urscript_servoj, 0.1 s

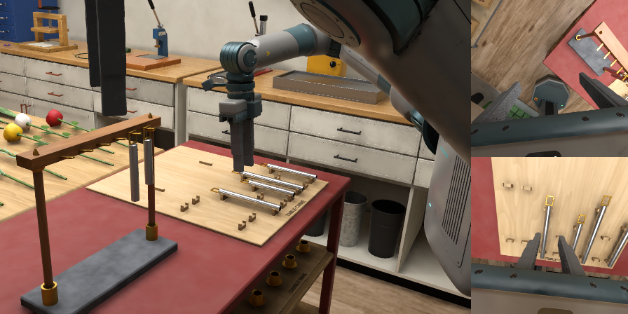R joints 124 65 -122 117 -72 84 -108, 482 -379 111, -10 5 -99, -43 -90 -1, 38. L joints 133 27 -106 72 -56 106 -111, 620 205 418, 0 0 -100, 42 -91 0, 128. Torso joints 670. Base. Camera 431 755 550, 6 -94 -35, -100 -8 5
servoj([2.1614, 1.1331, -2.1365, 2.0394, -1.2627, 1.4712, -1.8796]) # right
rq_move(179) # right
servoj([2.3155, 0.4771, -1.8498, 1.2501, -0.9708, 1.8502, -1.9399]) # left
rq_move(0) # left
set_torso([0.670])
set_base([0.000, 0.000, 0.0000])

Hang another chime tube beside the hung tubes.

servoj([2.1279, 1.2052, -2.1750, 1.8743, -1.1421, 1.5973, -2.1142]) # right
servoj([2.3159, 0.4758, -1.8499, 1.2474, -0.9708, 1.8519, -1.9412]) # left
set_base([0.000, 0.000, 0.0004])
